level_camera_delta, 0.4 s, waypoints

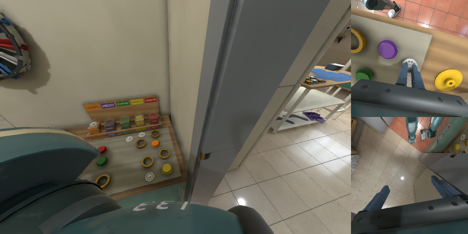R 354 102 86, 0 100 0, -88 0 48, 110. L -476 526 209, -1 100 -1, -97 -1 -24, 11. Base. Head 29 40. Camera 1393, 0 64 76, 100 0 0

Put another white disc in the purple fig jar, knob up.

R500500501 L528462634500500500489 B500500500
